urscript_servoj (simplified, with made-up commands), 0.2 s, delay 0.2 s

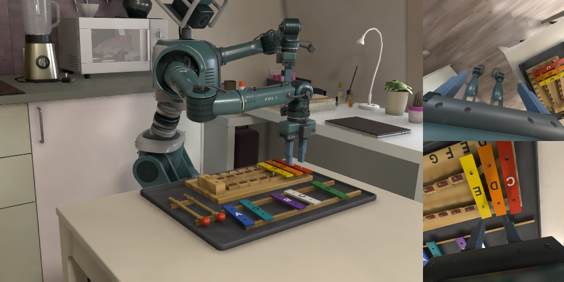R joints 63 67 -60 100 81 -96 -101, 444 -375 934, 0 0 -100, 76 65 0, 39. L joints 105 14 -80 91 -75 103 -100, 417 2 1113, 0 0 -100, 0 -100 0, 110. Torso joints 392. Base. Camera 369 -1697 1334, -13 96 -26, 99 14 2
right: servoj([1.0917, 1.1717, -1.0472, 1.7507, 1.4095, -1.6755, -1.7597])
right: rq_move(165)
left: servoj([1.8283, 0.2439, -1.3965, 1.5807, -1.3127, 1.7987, -1.7528])
left: rq_move(0)
set_torso([0.392])
set_base([0.000, 0.000, 0.0000])

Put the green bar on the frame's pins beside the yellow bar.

right: servoj([1.1891, 0.9633, -1.0566, 1.2662, 1.3082, -1.6890, -1.9949])
set_base([0.000, 0.000, -0.0001])
